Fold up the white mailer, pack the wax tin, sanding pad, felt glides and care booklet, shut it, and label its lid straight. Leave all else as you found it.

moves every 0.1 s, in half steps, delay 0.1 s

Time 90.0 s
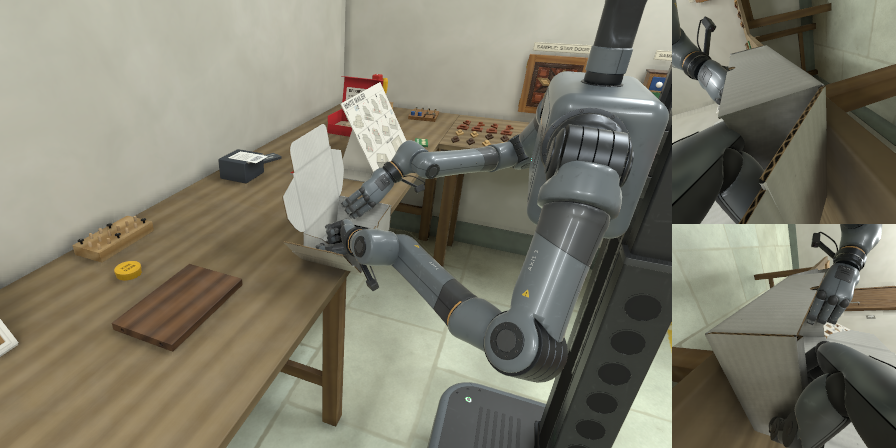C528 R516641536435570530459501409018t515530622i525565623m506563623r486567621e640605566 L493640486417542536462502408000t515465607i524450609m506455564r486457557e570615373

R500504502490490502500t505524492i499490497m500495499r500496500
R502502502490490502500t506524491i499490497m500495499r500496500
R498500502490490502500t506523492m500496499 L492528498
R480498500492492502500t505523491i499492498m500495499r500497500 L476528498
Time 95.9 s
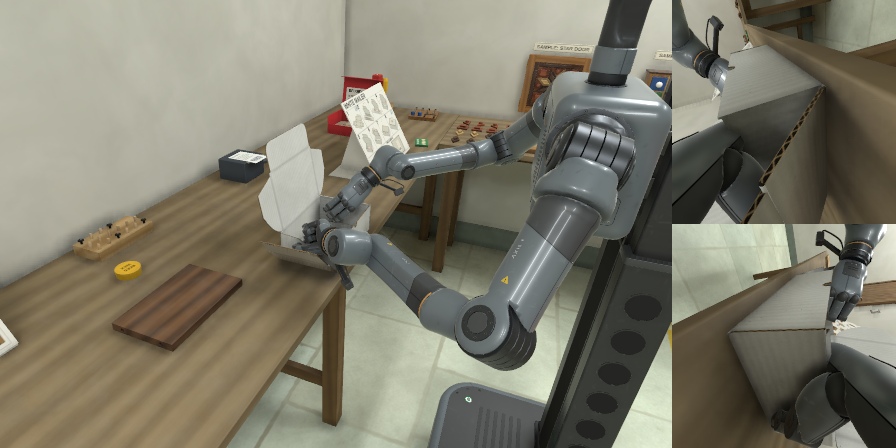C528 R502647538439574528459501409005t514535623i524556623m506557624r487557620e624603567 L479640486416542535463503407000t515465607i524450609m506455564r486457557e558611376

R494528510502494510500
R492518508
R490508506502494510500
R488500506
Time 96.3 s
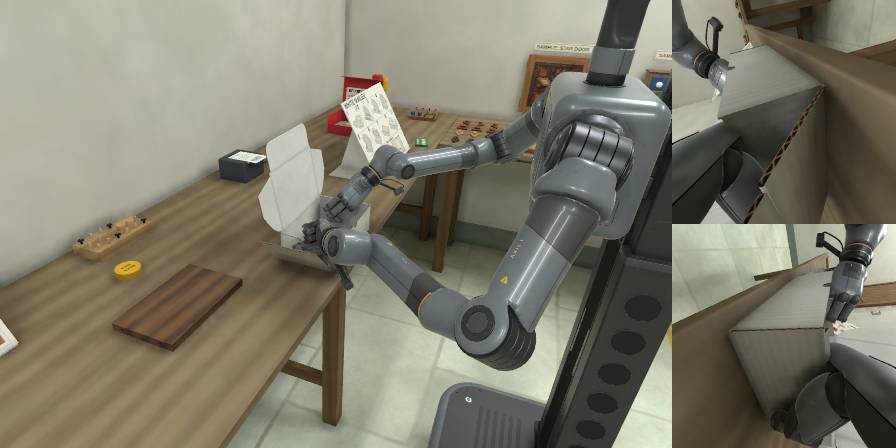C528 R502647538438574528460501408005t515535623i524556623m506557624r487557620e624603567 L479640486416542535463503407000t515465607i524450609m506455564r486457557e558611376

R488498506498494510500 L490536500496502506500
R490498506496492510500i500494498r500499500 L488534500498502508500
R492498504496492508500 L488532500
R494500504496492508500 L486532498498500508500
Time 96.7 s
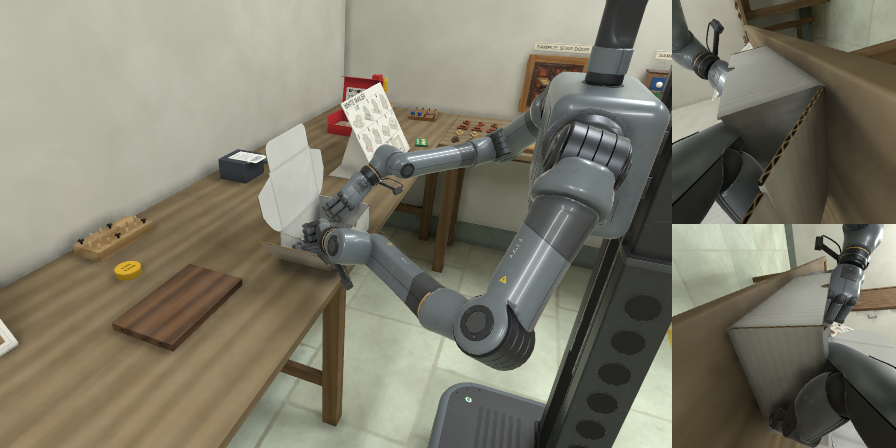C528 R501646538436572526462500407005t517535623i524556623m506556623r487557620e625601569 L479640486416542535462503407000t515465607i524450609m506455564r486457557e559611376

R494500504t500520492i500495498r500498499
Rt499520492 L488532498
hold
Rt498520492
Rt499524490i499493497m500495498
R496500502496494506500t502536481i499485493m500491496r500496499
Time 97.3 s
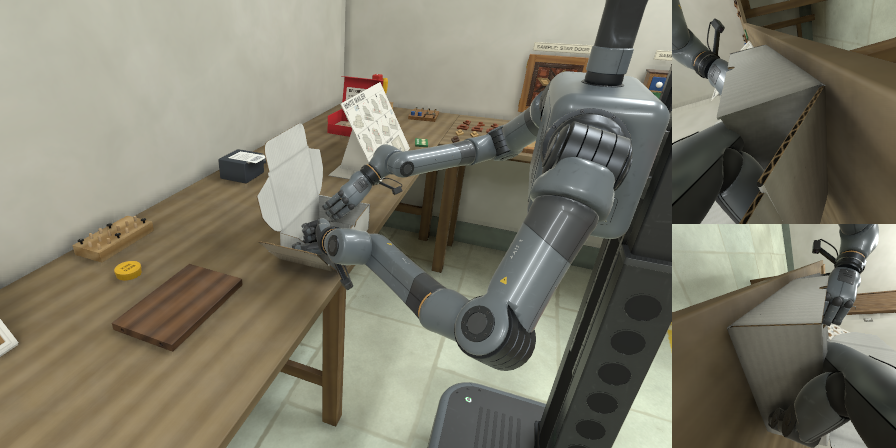C528 R501645538435572524464498407005t518535623i524556623m506556623r487556620e625600569 L478640486416542534463503407000t515465607i524450609m506455564r486457557e559611376

R496500502494492506500t503539479i499483492
R496500504492490508500t503540478i499482491m500489495
R496498504494490508500r500495498
Rt503541477i499483492
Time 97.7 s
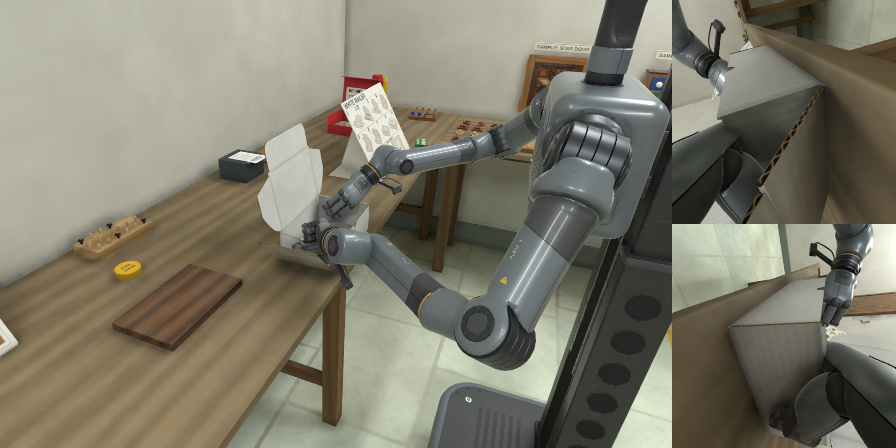C528 R501645538434572522465496406003t517535623i524555623m506555623r487556621e625599571 L478640486416542535463503407000t515465607i524450609m506455564r486457557e559611376

R496500502496492508500
hold
hold
R492510502506498504500t502538480i499485493m500491496
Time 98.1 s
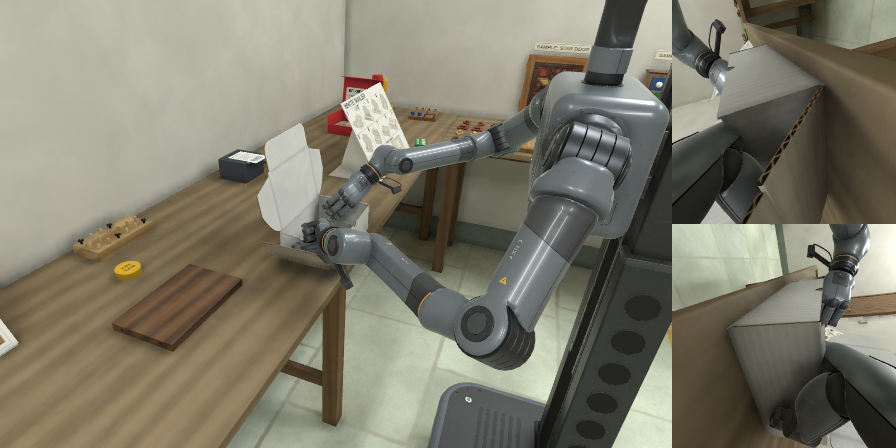C528 R501645539434572520466494406003t516535623i524554623m506555624r487556621e624598571 L478640487416542534463503407000t515465607i524450609m506455564r486457557e559611376

R488518502512504502500t501532485i499489495m500493497r500496499
R490524504510504502500t499525489i499492496m500494497r500497499
R492532506506504502500t498521492i500493497m500495498
R492538506506506500500t498518493i500495498m500495498
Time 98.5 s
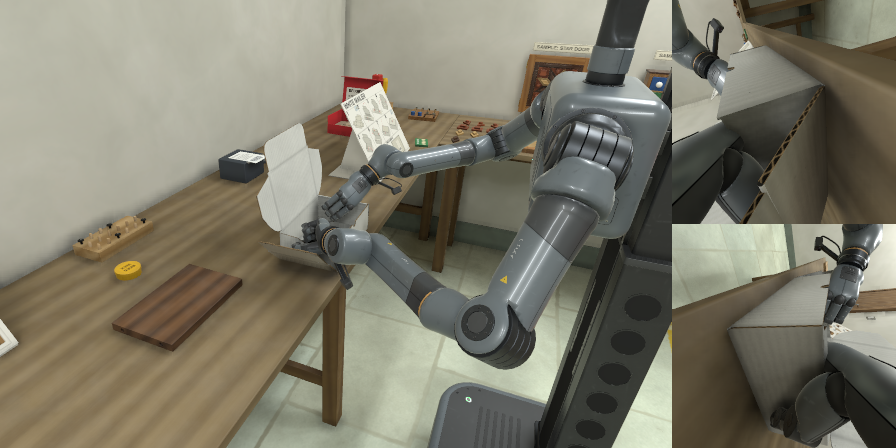C528 R501646539435572526462500407003t516536623i524555623m506556624r487556621e624601569 L478640487416542534463502407000t515465607i524450609m506455564r486457557e559611377

R492544506508506500500t503517494m500496498r500498499 L490532498
R492544508t504516495i500496499
R492542508t504515496m500496499 L490532498
Rt503514496i500497499m500497499r500499500
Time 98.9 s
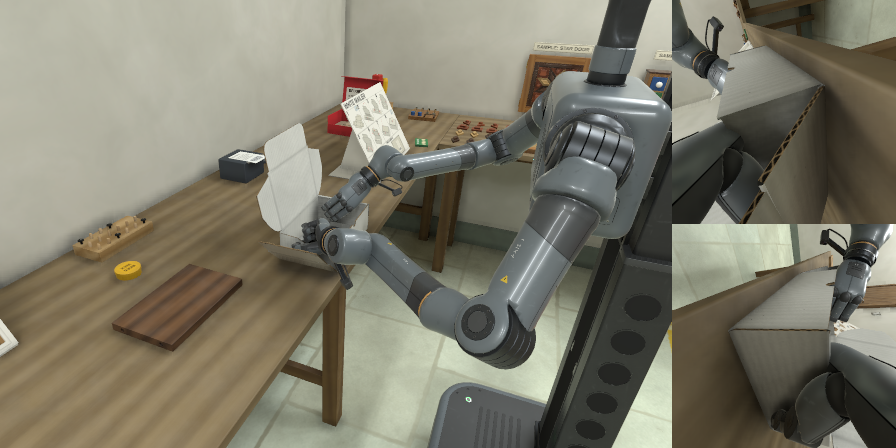C528 R501646539436571530460503408004t515535623i524556623m506556624r487557621e623603567 L478640487416542534463502407000t515465608i524450609m506455564r486457557e558611377

R492542508t503514496
R490508504500500498500t503514496 L490508504500500498500 B500500500
hold
Rr500498499
hold
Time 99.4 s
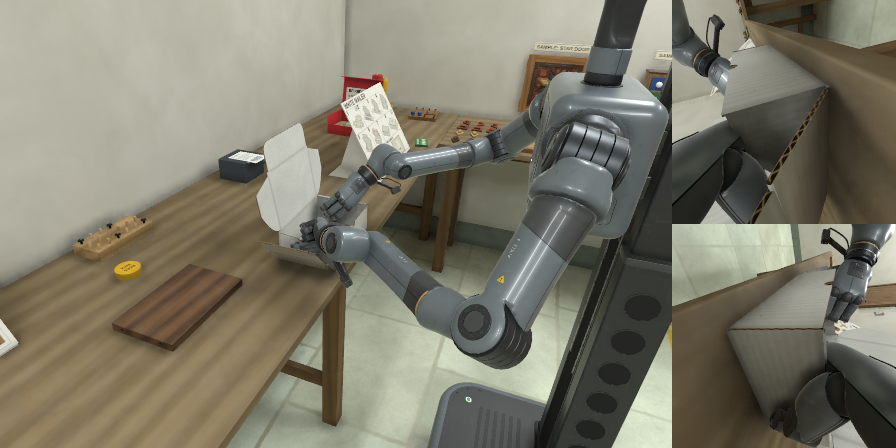C528 R499646539438572530460504408005t516535623i524556623m506556624r487557621e623602568 L477640487417544534464504407000t515465607i524450610m506455564r486457557e558611377

R502510498
R502510500
hold
R498502500 L498502500500500500500
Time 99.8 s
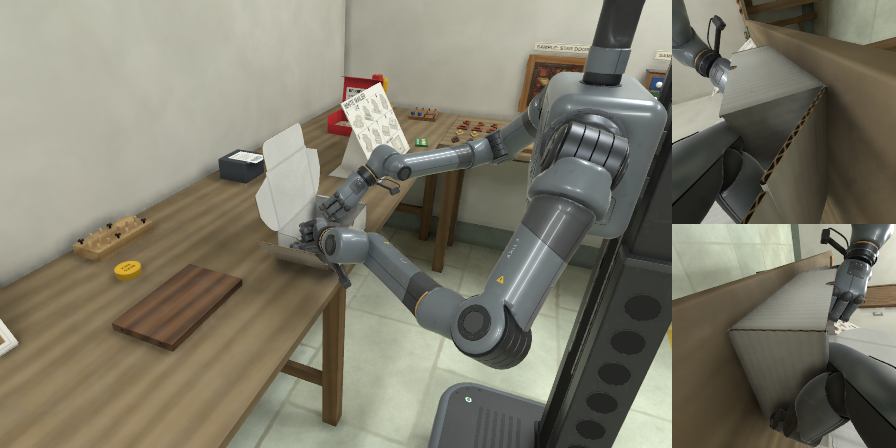C528 R499646539437571530460503408005t516535624i524556623m506556624r487557621e623603567 L477640487416543534464504407000t515465608i524450610m506455564r486457557e558611377

hold
L500502502
hold
hold
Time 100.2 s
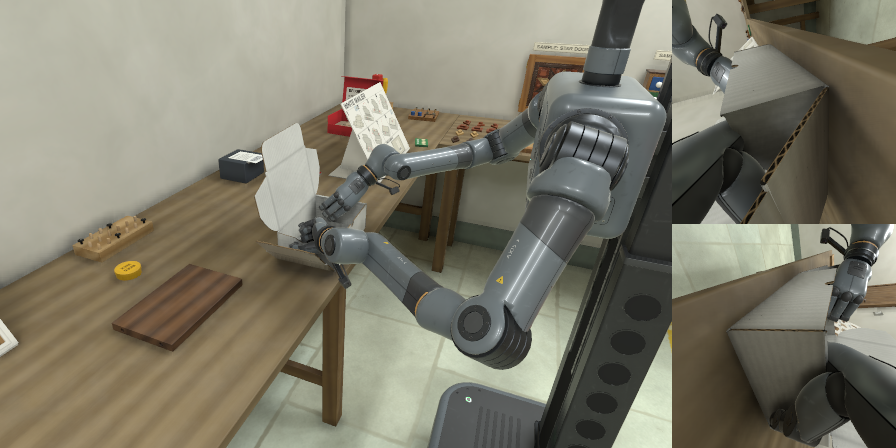C528 R499646539437572530460504408005t516535624i524556623m506557624r487557621e623602567 L477640487417543534465505407000t515464608i524451610m506455564r486457557e559611377

R500500500 L500500500500500500500
Rt501513496r500499500
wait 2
Rt501511497i500497499 Lt506479487i499519482
Rt500505499i500499500m500499500r500499500 Lt502491496i499509494
Rt500499500i500501500m500501500r500501500 Lt500501500i500500501
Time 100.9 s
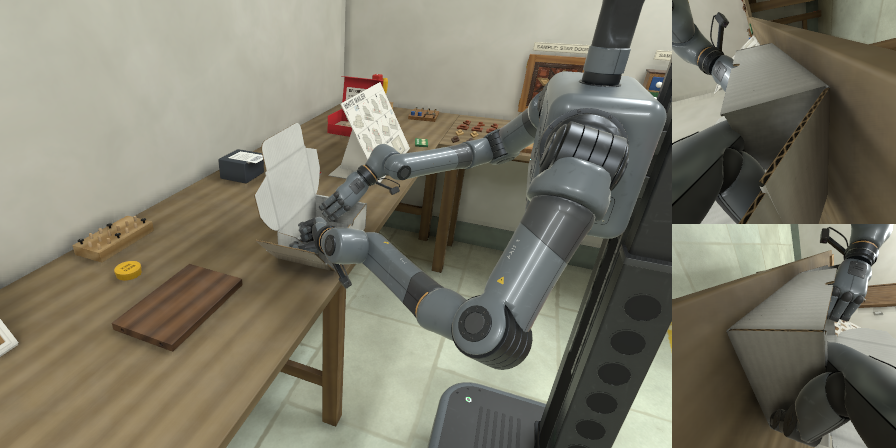C528 R499646539437572530460504408005t516535623i524557623m506557624r487557621e623602567 L477640487417544534465506406000t515464607i524451610m506455564r486457557e559611377

Rt500499500i500501500 Li500499500
Rt500498500i500502500m500502500r500502500 Lt500502500i500498501
Rt500498500i500502500m500502500r500503500 Lt500502500i500498500
Rt500496500i500505500m500505500r500505500 Lt500504500i500495500m500500501
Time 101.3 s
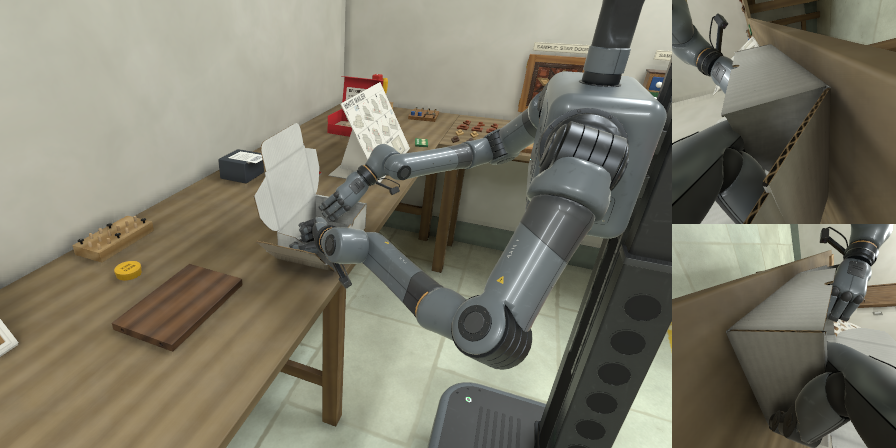C528 R499646539437572530460503408009t516533624i525558624m506558624r486558621e623602567 L477640487417544534465505407000t515466608i524449610m506455564r486457557e559611377

Rt501491500i501511501m500511500r499510500 Lt501510500i501487499m500501505r500502504
Rt501486500i502517501m500515500r499515500 Lt502513500i502483499m500502507r500503507
Rt501483500i502519501m500517500r498518500 Lt502513501i502484499m500501508
Rt500482499i502519500m500518500r499514500 Lt501507500m500500506r500501506
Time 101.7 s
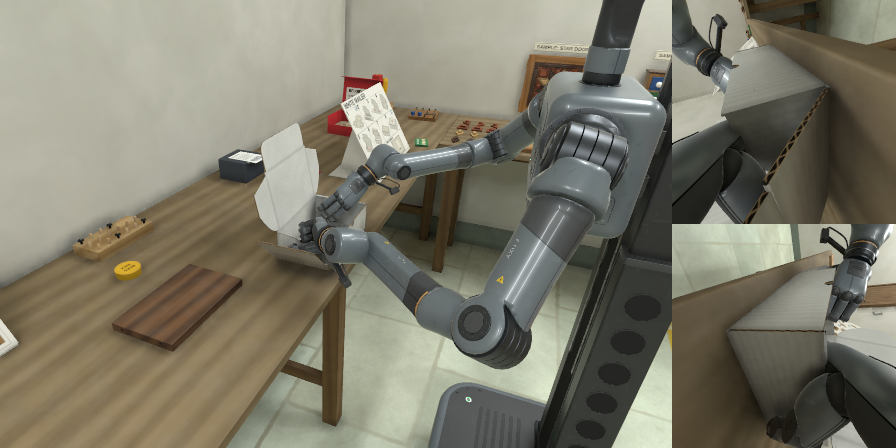C528 R499646539437572530460503408028t516525624i526569625m506569624r486568621e623602567 L477640487417544534465505407012t516475608i525438610m506456568r487459560e559611377

Rt500484499i501516500m500516500r499515500 Lt501501500m500499504
Ri501509500r499511500
Lr500500501
Rt500498500 Lt500499500m500500501r500500501
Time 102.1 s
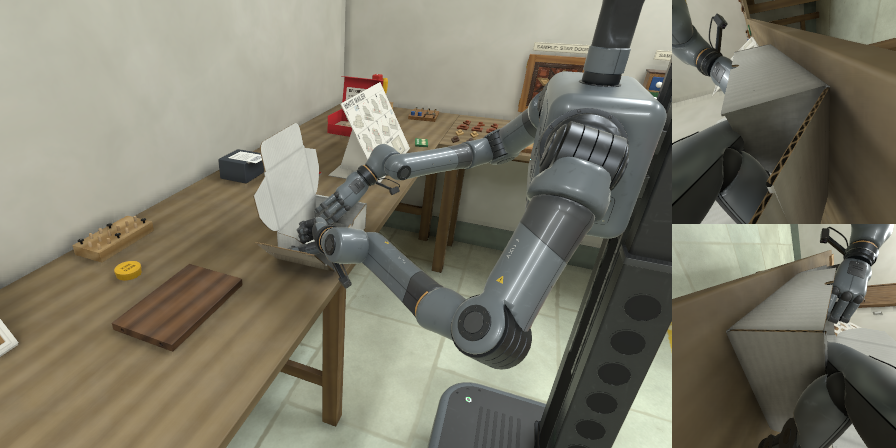C528 R499646539437572530460503408064t516507623i527588625m506587625r484585622e623602567 L477640487417544534465505407023t517481608i526428609m506456574r487460566e559611377

hold
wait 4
R502500500502500502500
R504498498
hold
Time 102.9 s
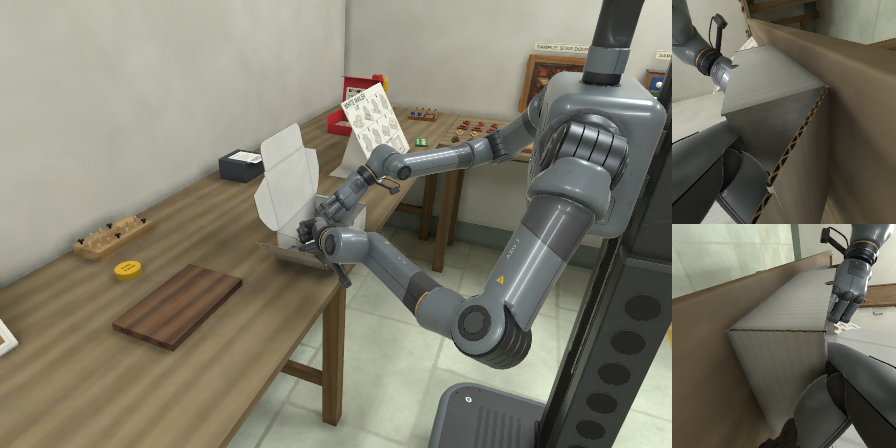C528 R499646539437571531460504408070t516503623i527590625m506590624r484590621e623603567 L477640487417544534465505407022t517480608i526428609m506456575r487460567e559611377

hold
hold
R502524504 L506496494500498488500
R506544506 L510490488500494474500
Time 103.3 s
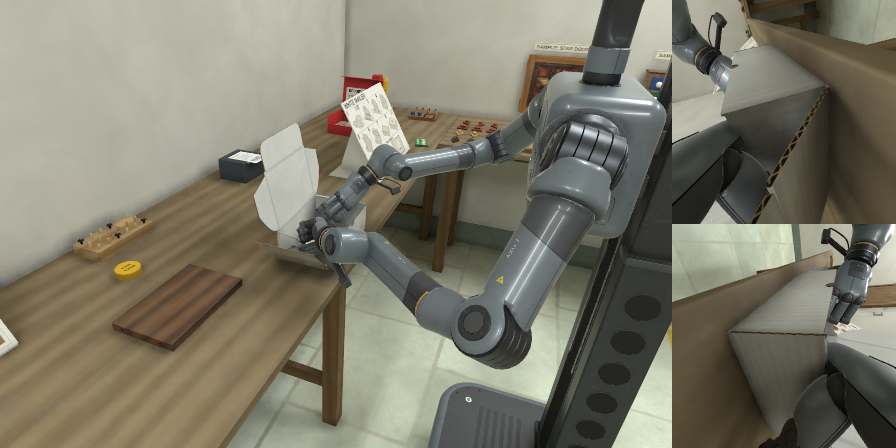C528 R499646539437571531460504408070t516503623i527590625m506590624r484590621e624603567 L477640487417544534465505407022t517480608i526428609m506456575r487460567e559611377

R510546506 L510476488500492468500
R510548508502500500500 L508466492498492468500
R510550508 L506462496498492468500
R512552510 L508460496498494468500
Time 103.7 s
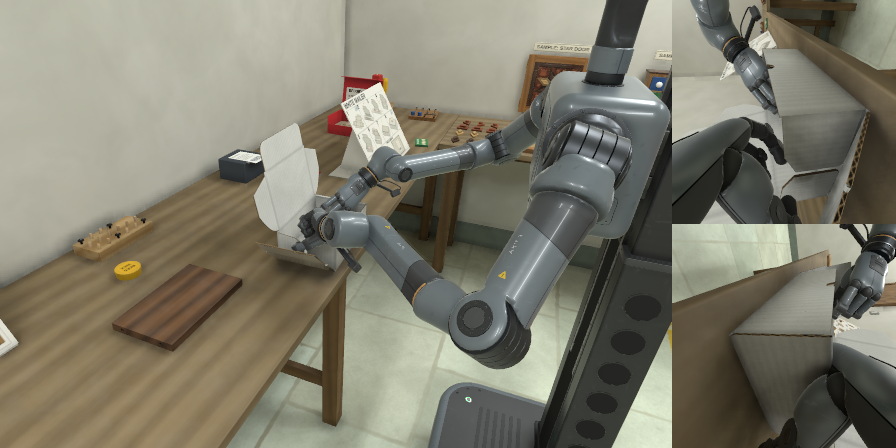C528 R499647539436571530459501409069t516503623i527589625m506590624r484590621e623603567 L481634483427562529473513405021t517480608i526428609m506456575r487460567e556607373

L508458494498494468500
R514556510 L506460494498492468500
R516558510 L506460496498492468500
R516560512i500502499 L506460496498492468500
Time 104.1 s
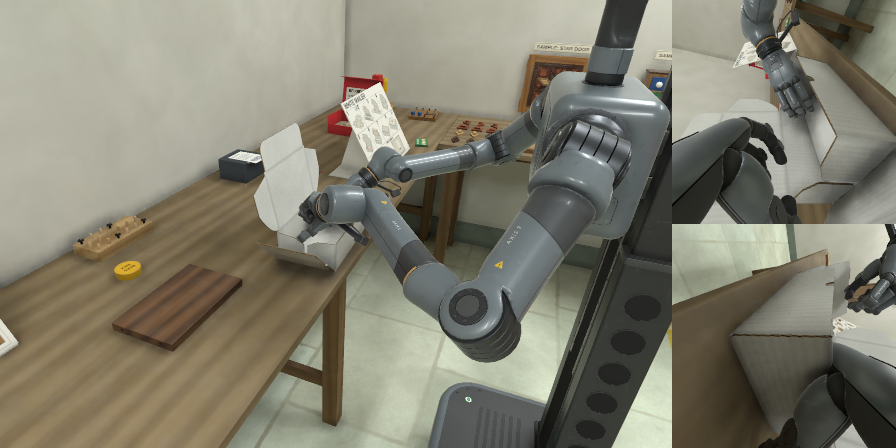C528 R500647539436571529459501409069t516503623i527589625m506590624r484590621e624603567 L484625481443578525482518403021t517480608i526428609m506456575r487460567e550601371

R516562512 L506460496498494468500e480480500
R518564512i500502500 L504464496498494470500e482482502
L500478500498496480500
R496506506500500500500t500502500i500500501m500499500r500499500 L496504506500500500500
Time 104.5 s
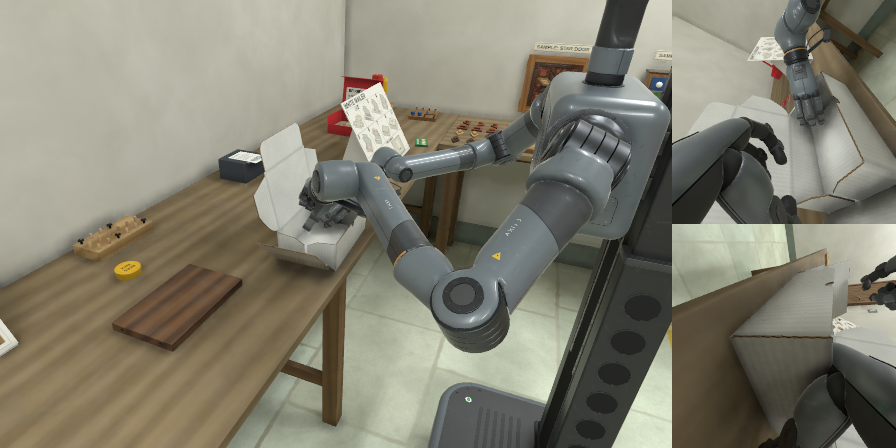C528 R500647539437572529458500409070t516503623i528590624m506590624r484590621e624603567 L487618479458588523490521403021t517480608i526428609m506456575r487460567e546596370

Ri500499501 L494514508
R494506504504498506500
Ri500498500
R500506500i500497500 L500500496
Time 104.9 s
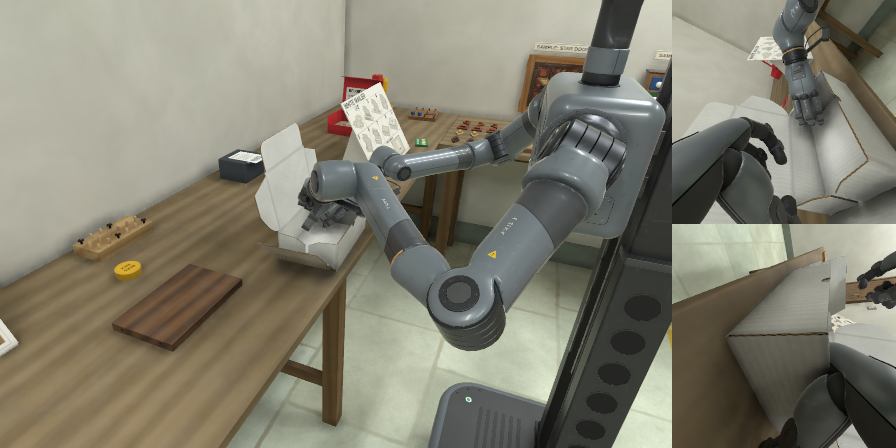C528 R499647539438573529457499410068t516505623i528590625m506589624r484589621e624603567 L486618480459588523490521403021t517480608i526428609m506456575r487460567e546596370

hold
R500506502502498502500 Lt500500501i500498502m500500501
Lt500506508i501491510m500498513r500501506
Lt499518515i502478516m500487534r500497528
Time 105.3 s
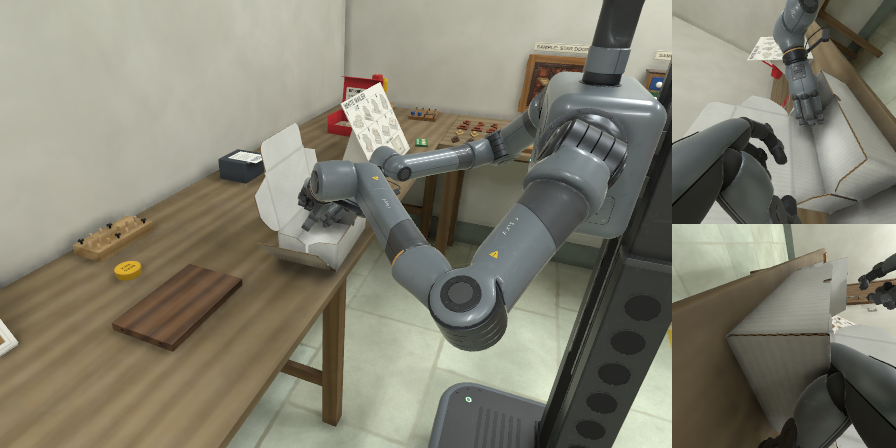C528 R499647539437572528458500409067t516505623i527588625m506589624r484589621e624603567 L486618480458588523490521403022t517480609i526427611m506456576r487460567e546596370

Ri500499500 Lt500527513i502471511m500457546r498469551
Lt500527506i502477504m500446536r496441547
Lm500452517r495442526
Li500496499m500472502r497461505
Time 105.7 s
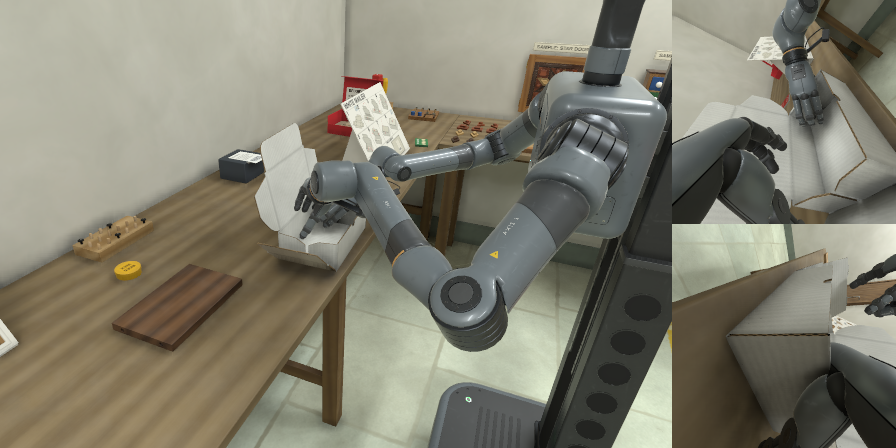C528 R499647539437572528459500409067t516505623i527588625m506589624r484589621e623603567 L486618480458588523490521403089t517509623i529395624m506412625r485422622e546596370

Lm500487499r498482498
Lr499491499
R502506504 L500500502i500501500m500500499r500498499
R500504504502498502500t500498500i500501500m500501500r500501500 L496494492496500490500t500495502i499506502m500507500r501506500
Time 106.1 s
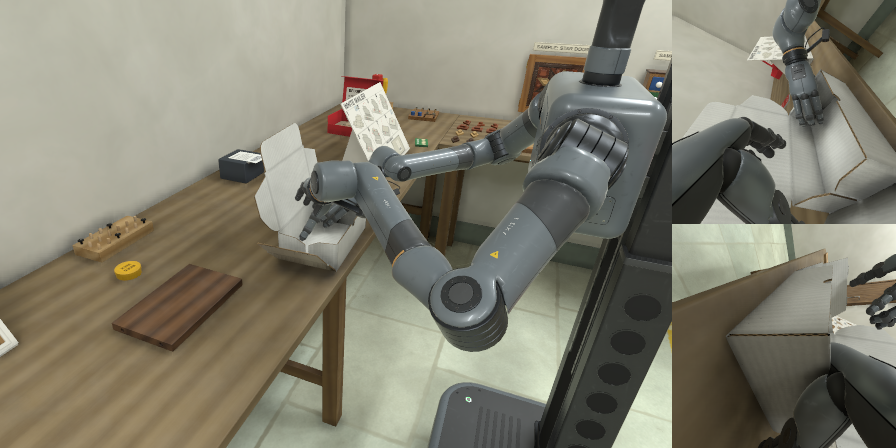C528 R499647539437572528459500409067t516505623i527588625m506589624r484589621e623603567 L486618480458588523490521403096t517513622i529394623m506393625r482394621e546596370

R498500504502494502500i500502500 L488482476494498476500t500489502i499511501m500512500r501511500
R496496504502492502500 L482474466492498468500t500489501i499510500m500513500r501511500
R496494502502492504500 L482470464492498466500t500489500i499509499m500512500r501511500
R496492500502494502500 L484472462494498466500i499509499m500512500r501511500
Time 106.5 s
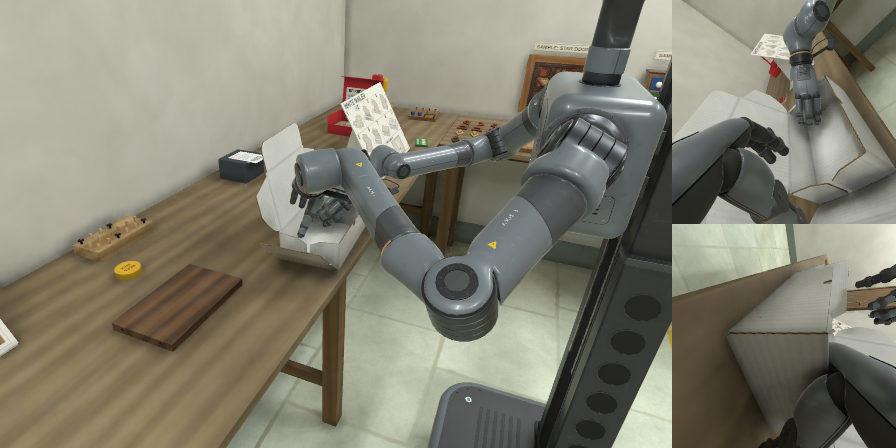C528 R499646540435572527462501407070t516503623i527590625m506590624r484590621e623601569 L484614474475595519494518402081t517504624i528407625m506406624r483405621e543591370

R498492500500494500500 L484478458496500468500t500496499i499511500m500512500r501511500
R498494500500496496500 L483486454504500474500t500496498i500505500m500505500r501509500
R500498500500498494500 L479496448510500480500t500491500i500505500m500505500r500505500
R500500496500500494500 L477508440518502486500t500495500m500502500r500503500
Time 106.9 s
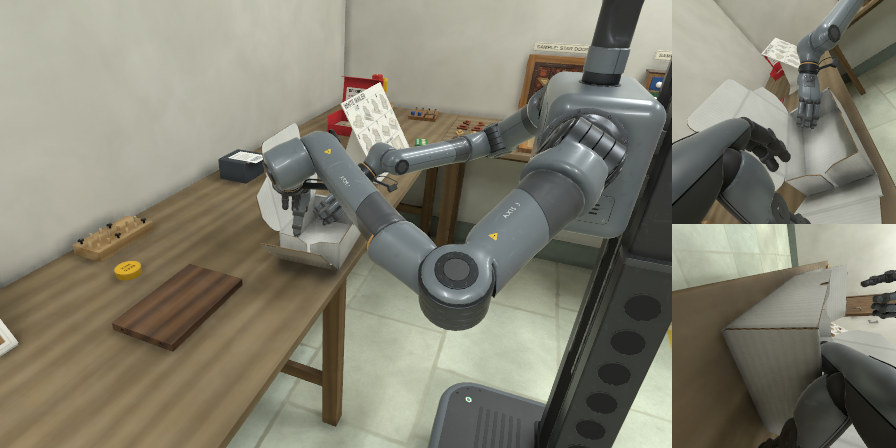C528 R498645540435572525465501406070t516503623i527590625m506590624r484590621e622598570 L482610465496598520499519402062t517495624i527417625m506417624r484418621e540586369

R500502496498500492500 L477518434526502492500t501482499i499512499m500507499
R500502498498502492500 L479526432530502496500t500497500i500502500m500501500
R502502500498502492500 L481532436532502498500t500495500i500503500m500502500
R502504500498502492500 L483540444534498498500t499503500i500496500m500498500
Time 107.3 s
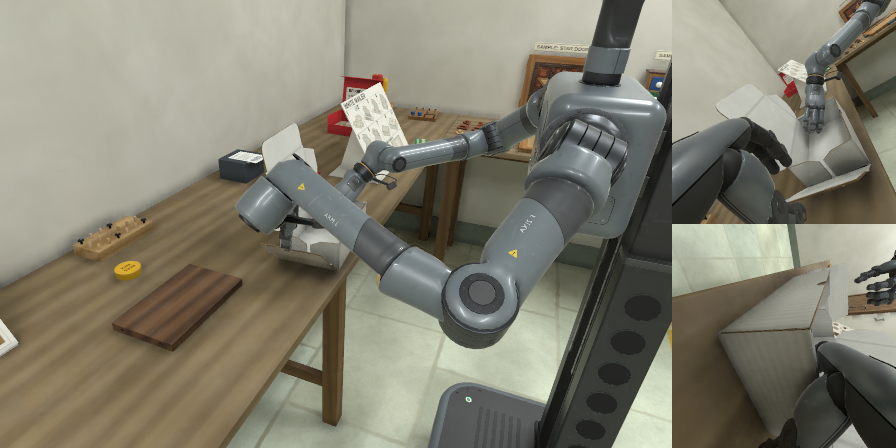C528 R498646539440576525465503406070t516503623i527590625m506590624r484590621e620597571 L477614451501592539498539408045t518484623i526423624m506422624r484420621e546590365

R500506500 L487546452534496500500m500499500
R500508500500500498500 L490552460532496500500
R500508502 L494554466532494498500t500501500
R502510502 L500554480530494498500
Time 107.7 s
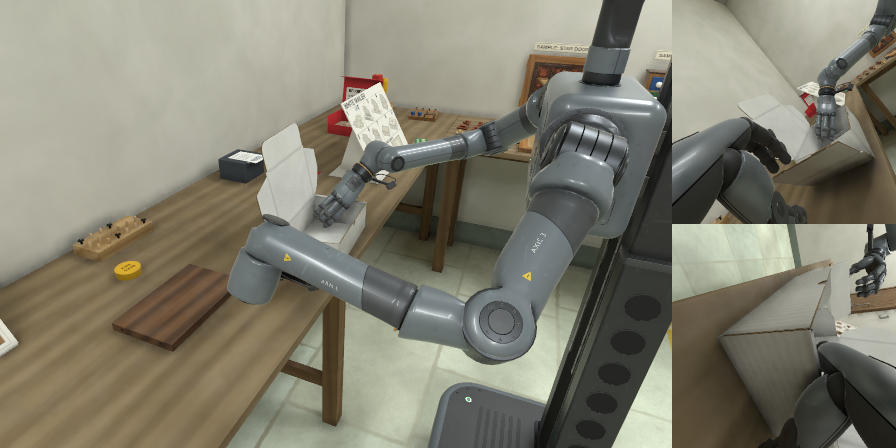C528 R499647539442578524465503407070t516503623i527590625m506590624r484590621e618597571 L474623441500579562500562421049t517486623i527421624m506420624r484420621e554600366

R502514502 L506554498524496500500
R500518502 L508548518518498500500
R502522502 L512546534512500500500
R502522502 L510534532508500500500
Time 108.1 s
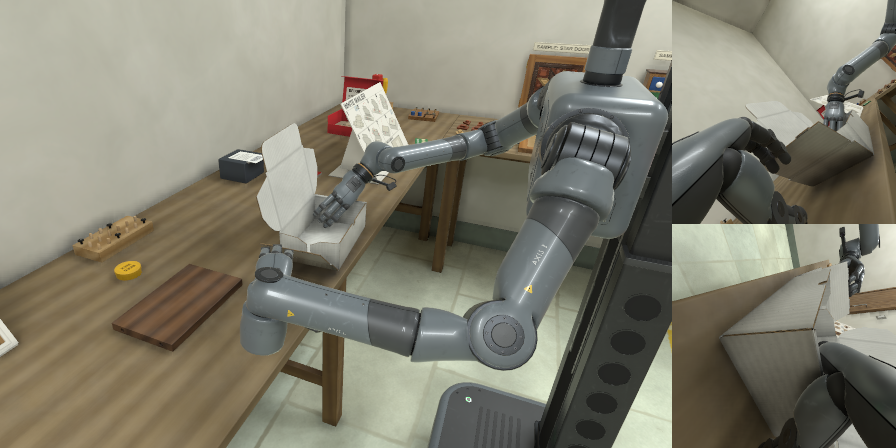C528 R499647539441577524465502406069t516503623i527589625m506590624r484590621e618597570 L476634443498566575502575434049t517486623i527420624m506420624r484420621e558608372

L502516516
R500522502 L498504502
hold
Ri500502500
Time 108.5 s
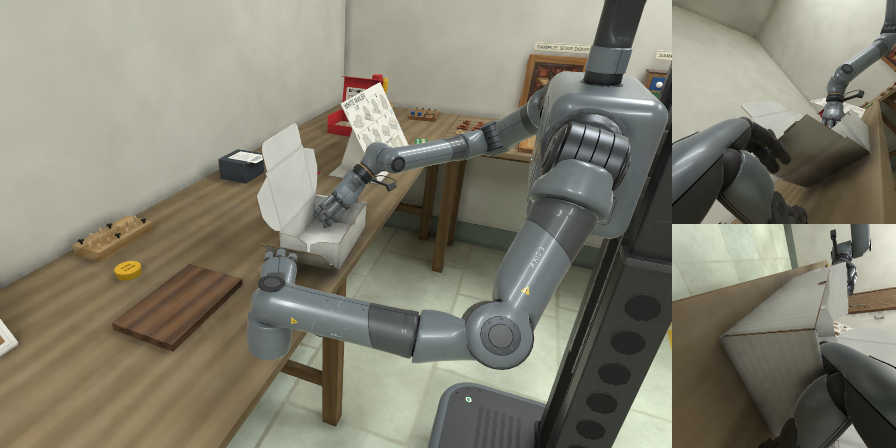C528 R498647539441577523465501406069t516503623i527589625m506590624r484590621e619597570 L477637446498564577502577436049t517486623i527420624m506420624r484420621e559610375

hold
hold
L494502502
Ri500503500
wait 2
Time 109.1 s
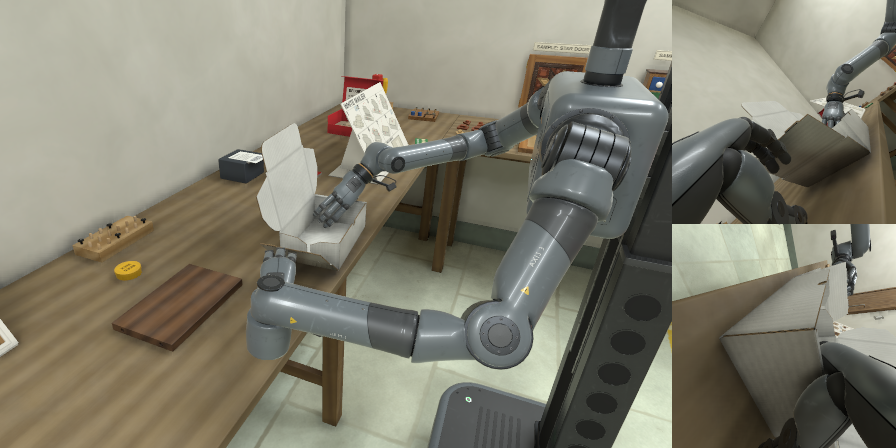C528 R498647539441577523465501406069t516503623i527589624m506590624r484590621e619597570 L476637446498565576502576436049t517486623i527420624m506420624r484420621e559610375

R500520502i500504501 L506488528502502504500e504500498
L515474554504504510500
L519470564504506514500
R500520502 L517472564504508514500
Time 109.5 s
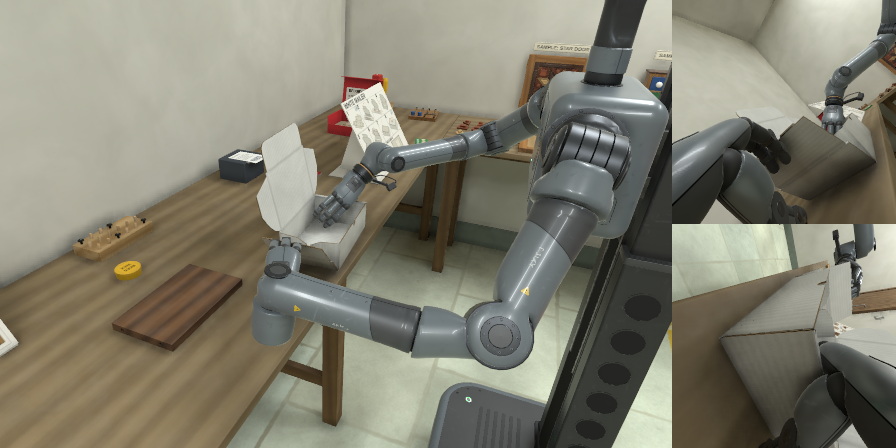C528 R499647539441577523465501406069t516503623i527588625m506590624r484590621e619597570 L478633451496563577498577437049t517486623i527420624m506420624r484420621e559611375

R500520502i500505499 L513476566504512516500
L509480568504516518500
L507484572504516518500
L507490568504514518500e474498532
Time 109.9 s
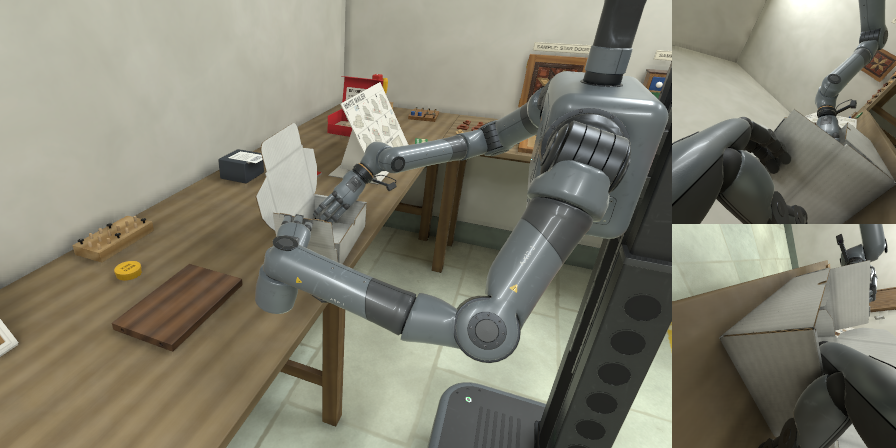C528 R499647539441577523465501406070t516503623i527589625m506590624r484590621e619597570 L482627467496560580480578440049t517486623i527420624m506420624r484420621e557613381

Ri500505500 L506496542502510512500e484496518
L500500514
hold
Li500498501
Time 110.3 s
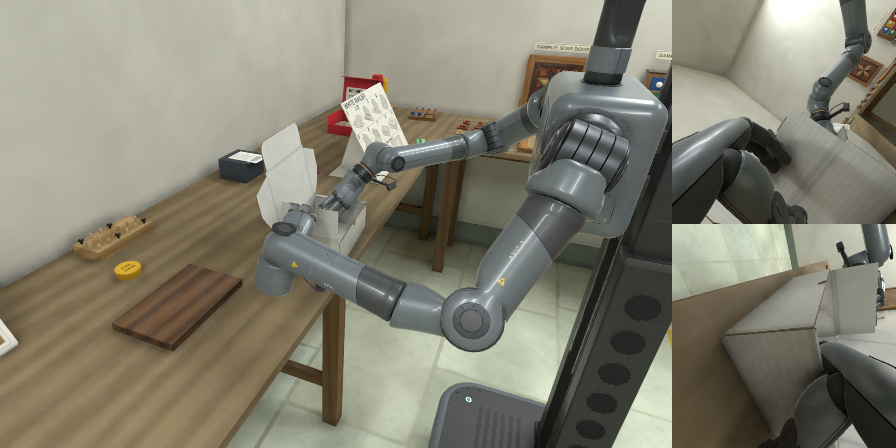C528 R499647539441577523465501406070t516503623i527589625m506590624r484590621e619597570 L483626475496559581471577443049t517486623i526421624m506420624r484420621e554612385

hold
L498504506500500502500i500498501
L504508528498504514500i500498500
Ri501505499 L509514552496508524500i500498500
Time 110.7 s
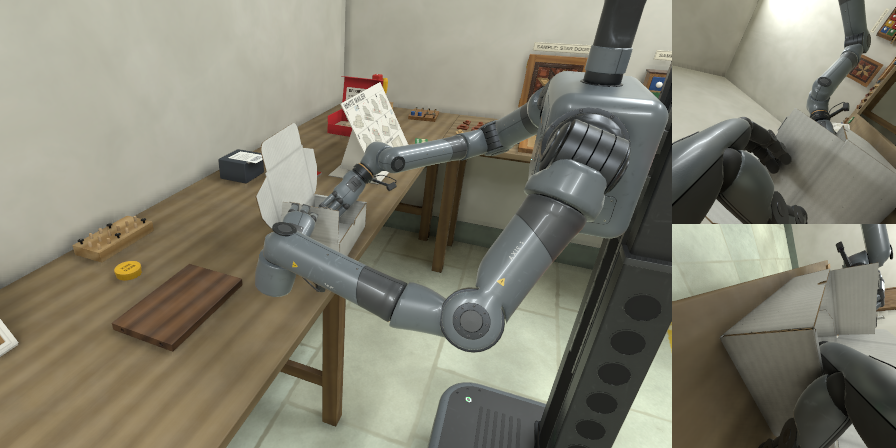C528 R499647539441577523465501406070t516503623i527589625m506590624r484590621e619597570 L483626476495559581469576443050t517486623i527420625m506420624r484420621e554612385

L511520556492506528500
Ri501506499 L507520548484500528500
L506518534478494524500
L502512518474490522500
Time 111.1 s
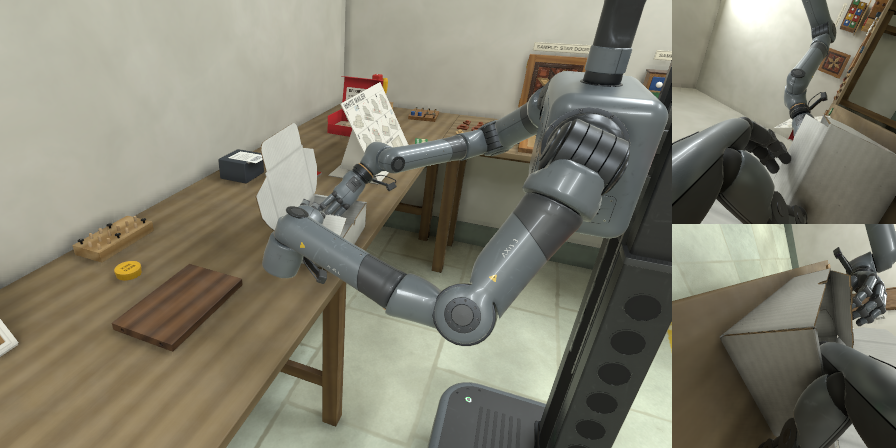C528 R499647539441577523465501406070t516503623i527590624m506590624r484590621e619597570 L485630486485564575454563437050t517486623i527419625m506420624r484420621e552613389

L498512512474488522500
L496512512476488522500
Ri501506500 L496512512476488524500
L496514512476486524500i500502499
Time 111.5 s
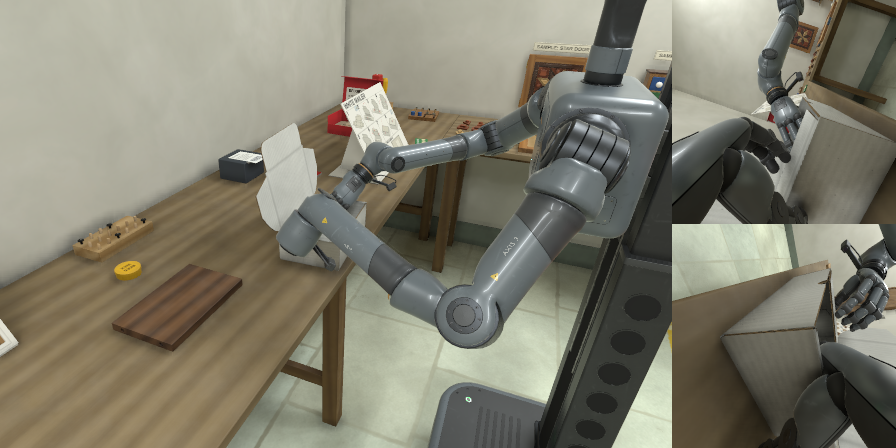C528 R499647539441577523465501406070t516503623i528590624m506590624r484590621e619597570 L485632488468573560451542423052t517487623i527418625m506420624r484420621e553611385

L494514512478486524500
L494516512480486524500i500503499
L492516512480482522500t500498500
L492518512480480522500i500502500
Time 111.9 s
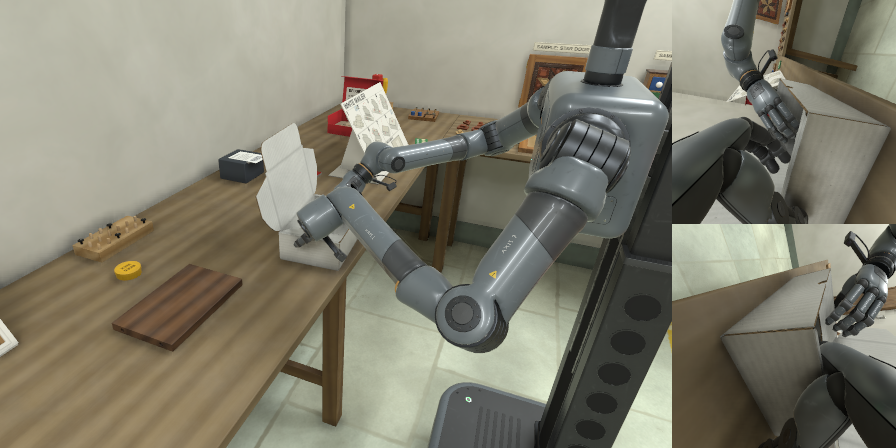C528 R499647539441577523465501406070t516503623i528590625m506590624r484590621e619597570 L484635490449574543455519413052t517488624i527419624m506420624r484420621e553610383

Ri500505500 L490520512478480520500
L488522512480480518500i500502501
L490516510488486512500t500497500
hold
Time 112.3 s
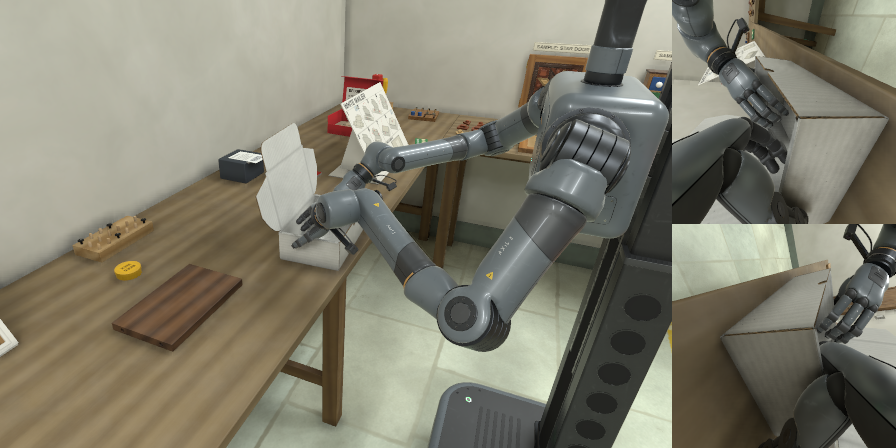C528 R499647539441577523465501407070t516503623i527590625m506590624r484590621e619597570 L482637491435572525466502406052t517488624i527420624m506420624r484420621e555614387

Lt500495500
hold
L494510500t500498500i500501500m500502500r500503500
L494514502t500499500m500504500r500505500
L494518502496498500500m500504500r500505500
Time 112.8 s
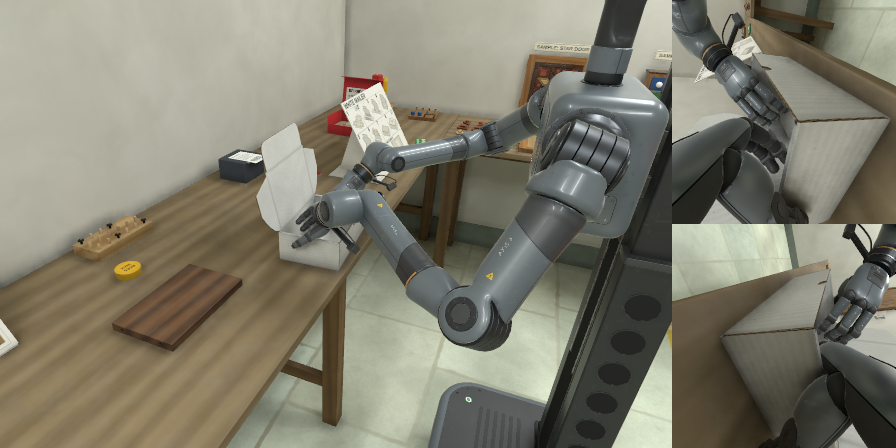C528 R499647539441577523465501406070t516503623i527590625m506590624r484590621e619597570 L482637491432570522469500405053t517489624i527420625m506421624r484420621e556615388

L494520498m500504500r500505500
L494518494496496500500m500504500r500506500
L492516494496496500500m500504500r501506500
L492512492496496500500i500499500m500504500r501506500
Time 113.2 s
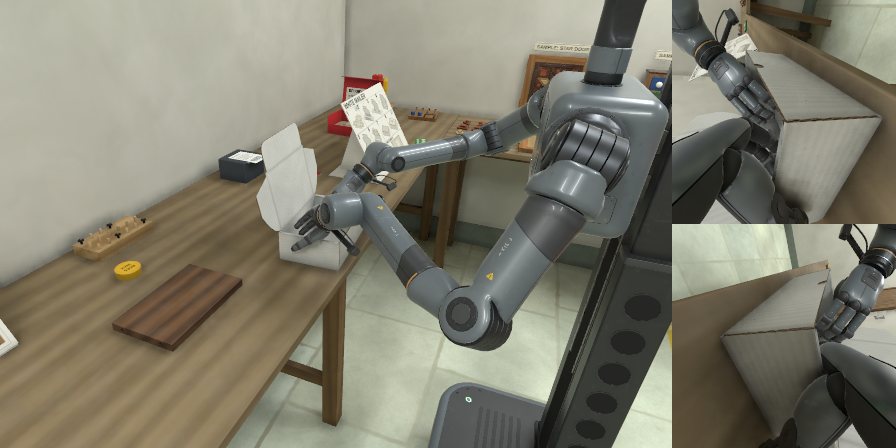C528 R499647539441577523465501406070t516503623i527590625m506590624r484590621e619597570 L481640491432570520470498405049t516489624i526421625m506426624r485427621e557616389

L492510492m500504500r501506500
L492506492m500504500r501506500
L492504492500502498500m500504500r501506500
L494502492t501491500i500504500m500501500r500496500
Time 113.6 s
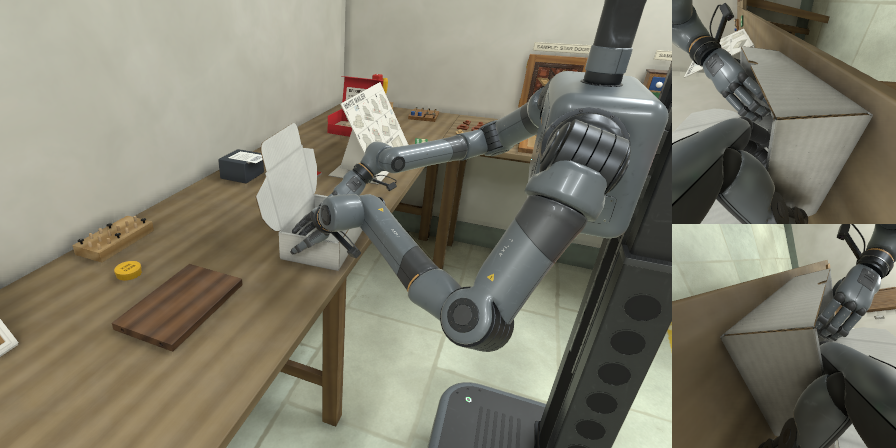C528 R499647539441577523465501406070t516503623i528590625m506590624r484590621e619597570 L481641489431570518472497404047t517488624i527419625m506430624r486434621e557616389

L492500490504504498500
L492500488506506498500
L492498488506508498500t500494499i499506499m500504499r500500499
L492498488508508496500i499507499m500505499r500503500
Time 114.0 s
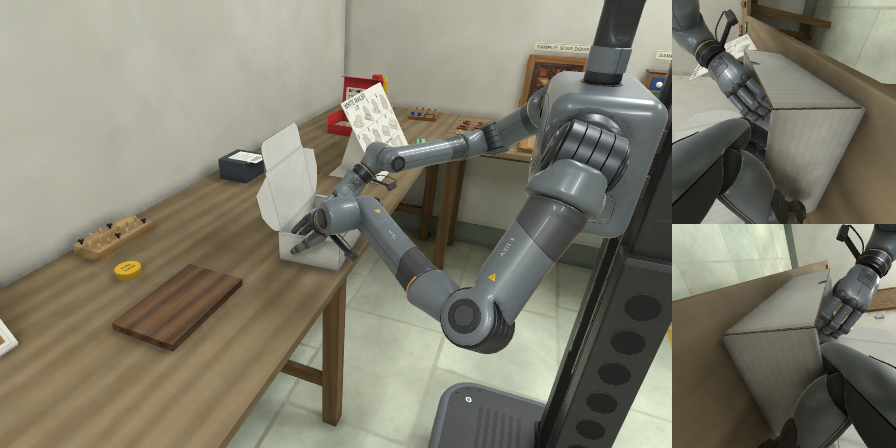C528 R499647539441577523465501406070t516503623i528590625m506590624r484590621e619597570 L480640488433571522469500405039t518480624i527420625m506430625r485431621e557614386

L492498490508510496500m500505499r500503500
L494498490508510496500t500498500i500506500m500505499r500503500
Ri500503499 L494498492506506496500t500497500i500506500m500505499
L494500494504504498500t500496499i500506499
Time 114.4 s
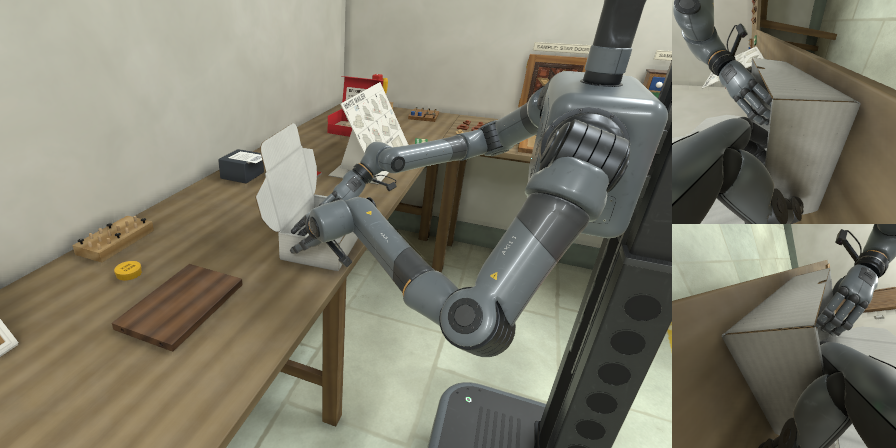C528 R498647539441577523465501406071t516503623i528592625m506590624r484590621e619597570 L480639487436570531462506408032t517477623i526424624m506433624r486434621e555611382

L494500498504504498500t500494499i499507499m500505499r500502500
Ri500501500 L496498498t500494499i499508499m500506499r500502500
Ri500500501 L496498498502504498500t500494499r500502500
Ri500499501 L496498498504504500500t500493499i499508499m500506499r500502500
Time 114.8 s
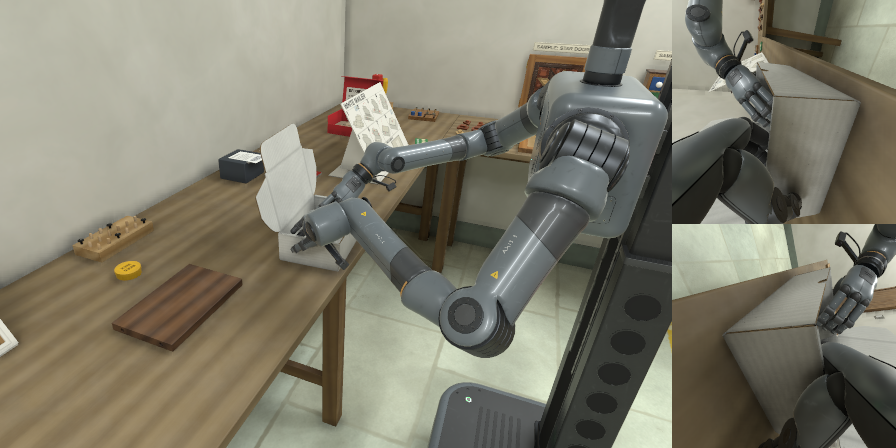C528 R498647539441577523465501406071t516503623i528593624m506590624r484590621e619597570 L480639486438570535460509409025t518472622i526427624m506436624r486436621e554610380

R502518502 Lt500491498m500506498r500503500
Ri500499500 Lt500490498i499508499m500507499
Lt500489497i499508498m500507498r500503500
Lt501488497i499508499m500508498
